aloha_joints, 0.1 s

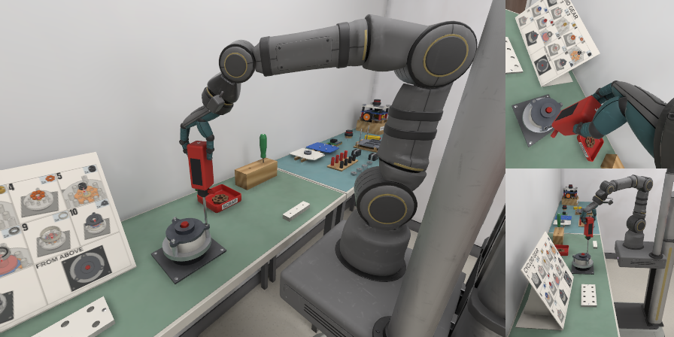R joints -29 -12 8 109 -10 48 18, 382 233 275, 0 -2 -100, 92 40 0, 37, tips 13 13 105, 17 62 105, 2 63 105. Torso joints 481. Base. Camera -72 489 453, 67 -63 -39, -68 -73 -1
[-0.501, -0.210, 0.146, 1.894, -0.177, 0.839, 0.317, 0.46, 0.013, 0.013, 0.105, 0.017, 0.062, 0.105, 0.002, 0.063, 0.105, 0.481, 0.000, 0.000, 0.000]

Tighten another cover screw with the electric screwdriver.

[-0.544, -0.213, 0.056, 1.879, -0.023, 0.834, 0.024, 0.27, 0.023, 0.037, 0.098, 0.016, 0.050, 0.102, 0.003, 0.055, 0.103, 0.482, 0.000, 0.000, 0.000]
